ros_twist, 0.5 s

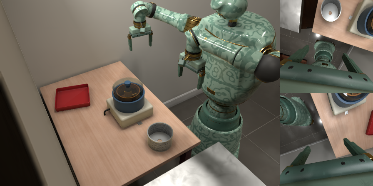R 381 -371 1044, -1 0 -100, 97 -23 -1, 110. L 409 45 1060, 0 0 -100, 0 -100 0, 110. Base. Camera 1065 602 1695, -43 -63 -65, -81 58 -3

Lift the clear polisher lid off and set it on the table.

right_twist: {linear: {x: 0.001, y: 0.000, z: 0.000}, angular: {x: 0.00, y: 0.00, z: 0.00}}
right_gripper: {position: 0.110}
left_twist: {linear: {x: 0.000, y: 0.000, z: 0.000}, angular: {x: 0.00, y: 0.00, z: 0.00}}
left_gripper: {position: 0.110}
cmd_vel: {linear: {x: 0.107, y: -0.041}, angular: {z: -0.059}}
